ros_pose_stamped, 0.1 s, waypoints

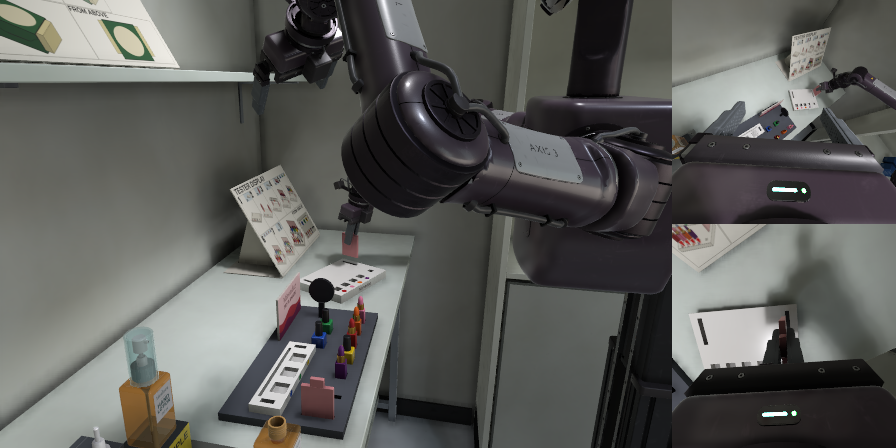R 532 -518 103, 23 -10 -97, -42 -91 0, 7. L 510 66 544, 43 -65 -62, -63 -71 30, 110. Base. Camera 265 804 559, 22 -93 -29, -97 -23 0
right_pose: {position: {x: 0.5319, y: -0.5182, z: 0.1032}, orientation: {x: 0.969, y: -0.212, z: 0.126, w: 0.026}}
right_gripper: {position: 0.0073}
left_pose: {position: {x: 0.5098, y: 0.0658, z: 0.5441}, orientation: {x: 0.862, y: -0.260, z: 0.335, w: 0.278}}
left_gripper: {position: 0.1100}
base: {forward: 0.0000, left: 0.0000, turn_left: 0.000}

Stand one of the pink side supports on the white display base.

right_pose: {position: {x: 0.5345, y: -0.5302, z: 0.0896}, orientation: {x: 0.969, y: -0.212, z: 0.128, w: 0.028}}
right_gripper: {position: 0.0003}
left_pose: {position: {x: 0.5094, y: 0.0667, z: 0.5441}, orientation: {x: 0.862, y: -0.260, z: 0.335, w: 0.278}}
base: {forward: -0.0001, left: -0.0005, turn_left: 0.000}
